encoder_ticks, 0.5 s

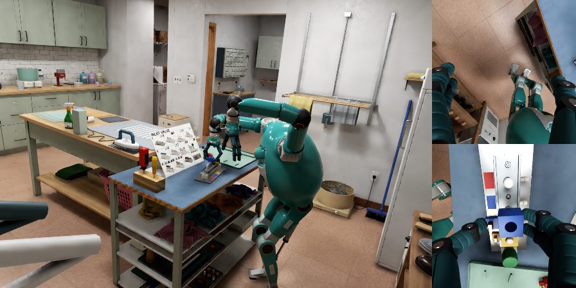R joints 102 46 -63 106 92 -98 105, 450 -53 948, 1 0 -100, 92 -40 1, 45, tips 0 -31 145, 12 30 147, -12 30 147. L joints 21 136 7 91 -45 94 -58, 398 425 1156, 0 0 -100, 35 -94 1, 126, tips 0 75 145, 12 -74 147, -12 -74 147. Torso joints 428. Base. Camera 553 1732 1597, -6 -95 -29, -100 4 7
3212,2575,1328,3251,3093,936,3246,45,0,-31,145,12,30,147,-12,30,147,2290,3592,2127,3080,1537,3121,1387,126,0,75,145,12,-74,147,-12,-74,147,428,0,0,2048

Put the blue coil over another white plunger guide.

3211,2577,1312,3253,3088,953,3255,30,0,-18,142,12,20,144,-12,19,144,2290,3592,2127,3080,1537,3121,1387,126,0,75,145,12,-74,147,-12,-74,147,428,0,0,2048
